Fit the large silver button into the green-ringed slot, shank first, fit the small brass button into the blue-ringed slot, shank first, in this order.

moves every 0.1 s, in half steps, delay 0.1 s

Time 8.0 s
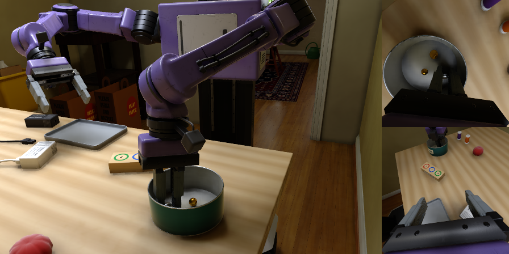C523 R423553422551566445431494428094e389507535 L487581354494598480405488470018e553509418

L497394520504492500500
L474406550510474502500
L448440582517456502500
L427474611522440502500
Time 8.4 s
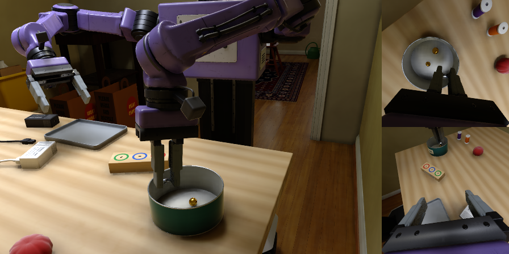C523 R423553422551566445431494428094e389506535 L487568356494598481407488466018e555501419

L416492623524432503500
L412504630524430503500
L413514632524434503500
L421526621522444502500
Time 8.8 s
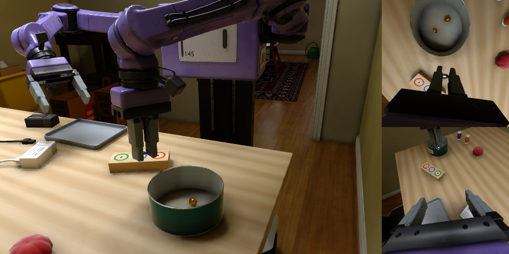C523 R423553422551566445431494428094e389506535 L475565374497600491424492436018e547499423

L431532604517456502500
L448528577513470502500
L466522552508482503500
L483512527
